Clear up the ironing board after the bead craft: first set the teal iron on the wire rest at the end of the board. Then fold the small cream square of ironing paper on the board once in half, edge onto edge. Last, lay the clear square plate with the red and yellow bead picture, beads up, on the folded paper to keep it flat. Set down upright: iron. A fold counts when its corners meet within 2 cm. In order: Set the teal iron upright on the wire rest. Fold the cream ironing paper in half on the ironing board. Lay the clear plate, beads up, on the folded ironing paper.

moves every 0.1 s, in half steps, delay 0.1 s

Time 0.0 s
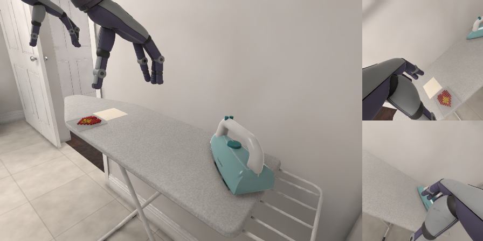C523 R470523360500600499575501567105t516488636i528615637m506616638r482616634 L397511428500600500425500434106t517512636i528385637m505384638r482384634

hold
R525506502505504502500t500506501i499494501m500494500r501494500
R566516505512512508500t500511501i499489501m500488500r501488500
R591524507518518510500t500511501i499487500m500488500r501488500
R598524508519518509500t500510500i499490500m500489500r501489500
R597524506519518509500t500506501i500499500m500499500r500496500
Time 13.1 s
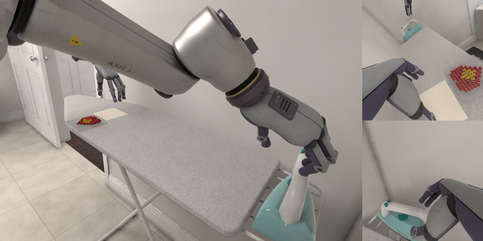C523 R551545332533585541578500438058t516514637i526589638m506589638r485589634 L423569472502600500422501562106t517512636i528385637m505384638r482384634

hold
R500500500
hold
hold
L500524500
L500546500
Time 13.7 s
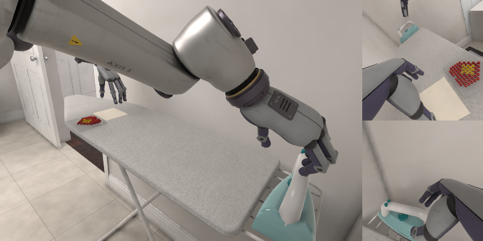C523 R551545332533585542578500438058t516514637i526589638m505589638r485589634 L423570472502600500422501563106t517512636i528385637m506384638r482384634

L499554498500502500500
L499550498
L500544500
L500536500
L499528498
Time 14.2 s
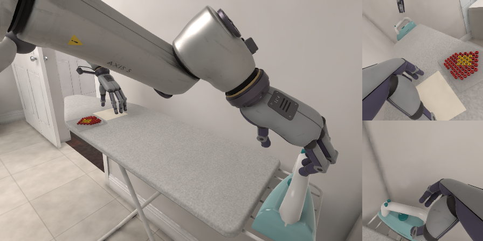C523 R551545332533585542578500438058t516514637i526589638m506589638r485589634 L423583472502600500423501564106t517512636i528385637m505384638r482384634

L500522500
L500512500
hold
hold
L500504500t500495501i500505501m500505500r500505500
L500502500
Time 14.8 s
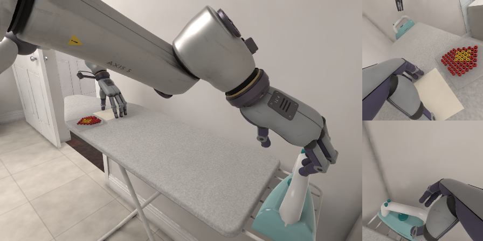C523 R551545332533585542578500438058t516514637i526589638m506589638r485589634 L423586471502600500423502564106t516513636i528386638m506385638r482385634

Li499506500m500506500r500505500
Lt500491501i499505500m500506500r500505500
Lt500491501i499506500m500506500r500505500
Li499506501m500506501r500505500
L500502500t500492501i499506500m500506501r500505500
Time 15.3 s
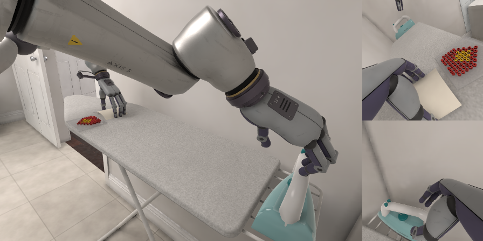C523 R551545332533585542578500438058t516514637i526589638m505589638r485589634 L423586471502600501423501564097t516507636i527394638m506392637r483394634

L500500500t500492501i500505500m500506501r500505500
L501500502t500492501i500504500m500505500r500505500
L500498500i500505500m500505500r500505500
L500498500t500494500i500505500m500505500r500505500
L502496499t500495500i500504500m500505500r500505500
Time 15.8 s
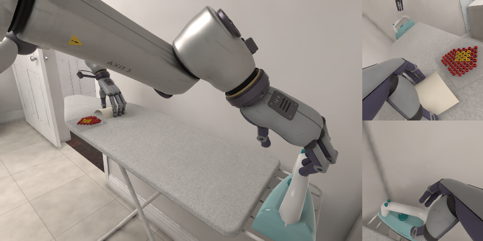C523 R551545332533585542578500438058t516514637i526589638m505589638r485589634 L423586471502600501423501564081t516498637i527402638m506399638r484401634

L500496500t500496500i500505500m500505500r500505500
L500496500t500495500i500505500m500505500r500505500
Li500505500m500505500r500505500
Lt500496500i500505500m500505500r500505500
Lt500496500i500505500m500505500r500505500
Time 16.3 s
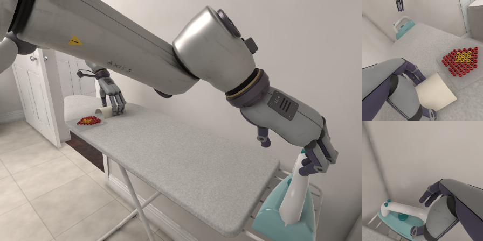C523 R551545332533585542578500438058t516514637i526589638m506589638r485589634 L423585472502600500423501564067t516492637i526409638m506407638r485409634

Lt500496500i500505500m500505500r500505500
Lt500496500i500505500m500505500r500505500
Lt500495500i500505500m500505500r500505500
L503500497t500495500i500505500m500506500r500505500
L506500495t500495500i500505500m500506500r500505500
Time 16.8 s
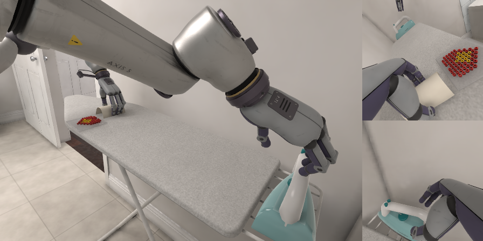C523 R551545332533585542578500438058t516514637i526589638m506589638r485589634 L423585471502600500423501564052t516485637i525417638m505415638r485417634

L508498494t500496500i499505500m500506500r500505500
L506500495t500495500i499505500m500506500r500505500
L506500495t500495500i499505500m500506500r500505500
L506500495t500495500i499506500m500506500r500505500
L508500494t500495500i499506500m500506500r500505500
